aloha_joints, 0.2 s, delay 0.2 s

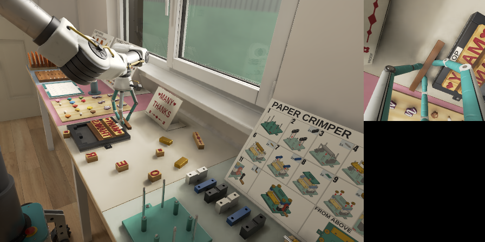R joints 44 10 -59 66 -139 87 50, 525 33 14, 0 0 -100, -100 9 0, 33, tips 0 -11 200, 24 15 199, -25 15 200. Torso joints 477. Base. Camera 140 -860 495, 56 70 -44, 80 -59 9
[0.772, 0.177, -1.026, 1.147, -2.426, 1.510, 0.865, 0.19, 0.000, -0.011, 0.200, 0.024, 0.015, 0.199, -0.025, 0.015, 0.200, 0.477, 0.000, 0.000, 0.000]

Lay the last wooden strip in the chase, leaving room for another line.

[0.772, 0.177, -1.026, 1.146, -2.426, 1.510, 0.865, 0.08, 0.000, 0.001, 0.197, 0.018, 0.007, 0.199, -0.017, 0.006, 0.198, 0.477, 0.000, 0.000, 0.000]
